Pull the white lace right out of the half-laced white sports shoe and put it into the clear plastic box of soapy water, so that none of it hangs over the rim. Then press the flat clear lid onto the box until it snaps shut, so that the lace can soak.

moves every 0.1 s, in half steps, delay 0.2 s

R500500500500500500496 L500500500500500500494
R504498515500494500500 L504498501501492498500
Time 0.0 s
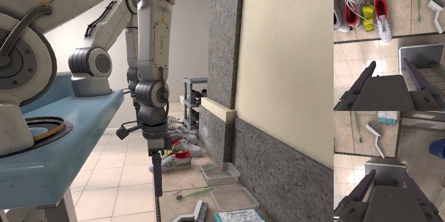C516 R492581346500600500513500401080e492444346 L464575447500600500512500401080e462438443

R509494539501484498500 L512498504501480496490
R511492556501478498500 L521496508502464491500
R511492556501480498500 L530494513502450487489
R509494542501484498500 L536492512503442482500
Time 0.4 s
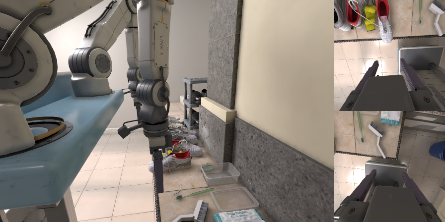C516 R493581349500600500517500401076e491444346 L465574447501600500518500402064e462437442

R507496525 L539490511501436481490
L540490510500434480500
R502500507 L540490513497434480490
R502500504500498500500 L540492513495434479500
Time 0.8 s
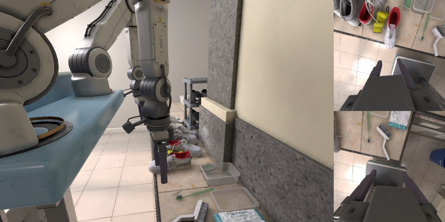C516 R494580355501600501525501403076e488443348 L470573449509599504548499412043e462437441

R500500503500498500497 L540492513493436480489
L540490513491436478500
R500500503 L540490513489436477491
L539490511487436478500
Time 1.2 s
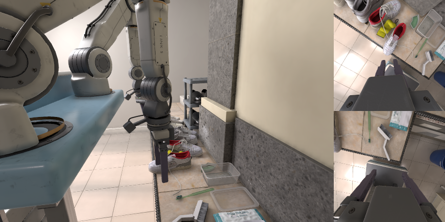C516 R494580356501600501526501404073e488443348 L477572451518598506575490435022e462436441

R500500503 L539490511487438478496
R500498503500498500500 L534492511487446480500
L528494509487456483500
R500498503 L518496506491470488500
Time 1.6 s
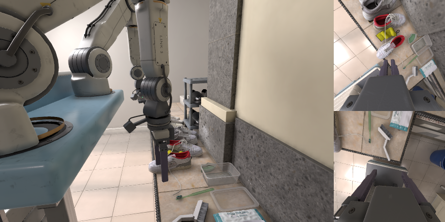C516 R494580356501600501527501404073e488443348 L483570453528596508591477466008e462436441

hold
R500500503 L504498501
R500500503
R501500508500496500500
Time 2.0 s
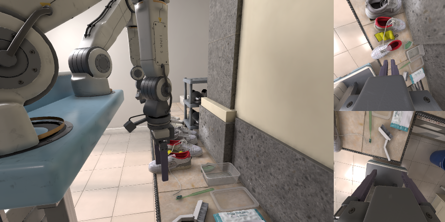C516 R495580357501600501527501404073e488443348 L486570454532594509594470482008e462436441

R504498515501494498495
R507494538501486498500
R514490565502476497491
R521486600504462495500
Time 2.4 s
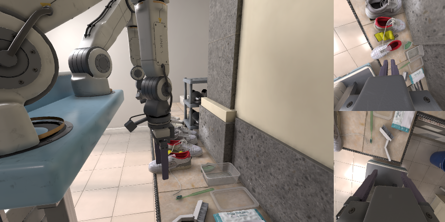C516 R495580358501600501529501404068e487443349 L486569454532594509594470482008e462436441

R529484629506450495493
R533480651509440492500
R536478663512434491494
R536476666514434488500
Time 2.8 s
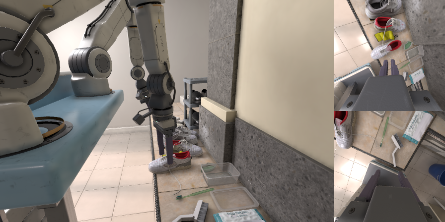C516 R498578374503600504549502413053e484444352 L486569454532594509594470482008e462436441

R535478665518434486493
R535478665520434483500
R534478662520434480493
R534478662518434479500
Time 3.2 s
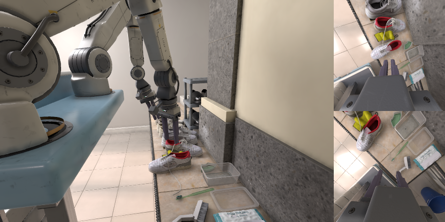C516 R504574401506599513578504437040e481448358 L486569454532594509594470482008e462436441

R534476662518436476494
R534476659518438476500
R534476652518440476497
R530480631514448478500
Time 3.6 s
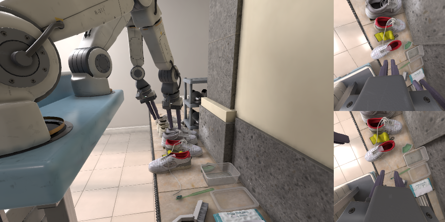C516 R510571428511596526595498469027e481456364 L486569454532594509594470482008e462436441

R521484605511458481500
R515490571508472486500
R509494539
hold
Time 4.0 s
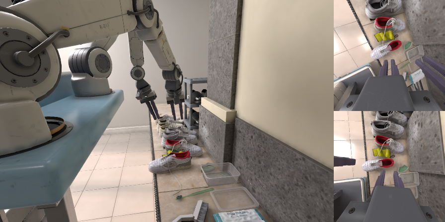C516 R514568446512593535599489494024e481466369 L486569454532594509594470482008e462436441

hold
hold
hold
hold
R500506500e500504500 L500506500e499506502
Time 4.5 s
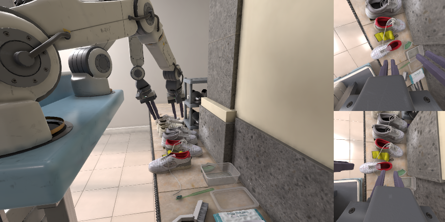C516 R515567451513591538599486501024e481469371 L486569454532594509594470482008e462436441

R500516500e500516500 L500516500e499516502
R500530500e500528500 L500530500e499530502
R500542500e500542500 L500542500e499542502
R500554500e500552500 L500554500e501554506
R500562500e502558501 L500562500e503562510
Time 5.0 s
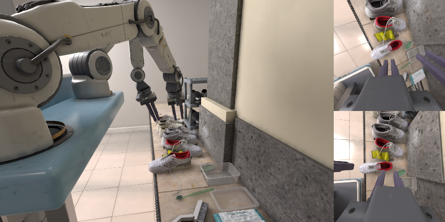C516 R515570451513591538599486500024e481471371 L486573454532594509594470482008e462439441

R500560500e502558501 L500562500e502562507
R500560500e502558501 L500560500e501560506
R500554500e500554500 L500554500e500556500
R500554500e500554500 L500554500e500554500
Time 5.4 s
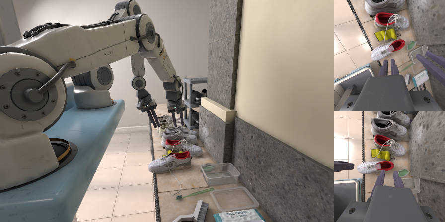C516 R515579451513591538599486500024e481480371 L486581454532594509594470482008e462448442

R500552500e500552500 L500552500e498552499
R500554500e500554500 L498554499e500554500
R500552500e500552500 L498552499e498554499
R500554500e500554500 L498554499e500556500
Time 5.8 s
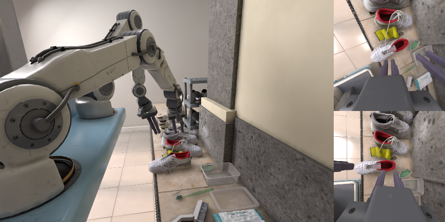C516 R515588451513591538599486500024e481489371 L486590454532594509594470482008e463457443

R500552500e500552500 L500552500e498554499
R500554500e500554500 L500554500e500556500
R500552500e500552500 L500552500e498552499
R500552500e500552500 L500552500e500554500
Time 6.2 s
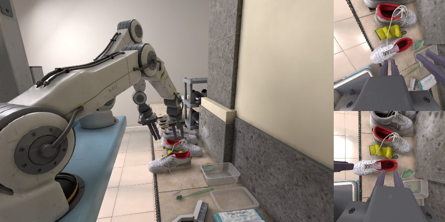C516 R515598451513591538599486500024e481498371 L486600454532594509594470482008e462466443

R500552500e500552500 L500552500e500552500
R500552500e500552500 L501552498e500552500
R500552500e500552500 L501552498e500554500
R500552500e500552500 L500550500e498552499
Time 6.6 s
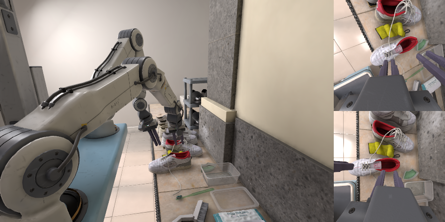C516 R515606451513591538599486500024e481506371 L486608454532594509594470482008e462474443

R500552500e500552500 L500552500e498552499
R500550500e501552498 L500550500e497552498
R500546500e500548497 L500546500e496548492
R500534500e500540497 L500536500e494538488
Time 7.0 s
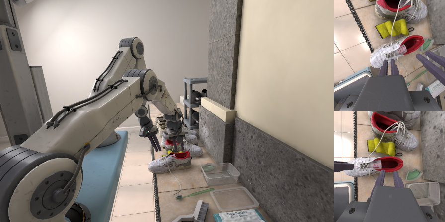C516 R515615451513591538599486500024e481515371 L486617454532594509594469482008e463483443

R500522500 L500522500e494524491
hold
hold
hold
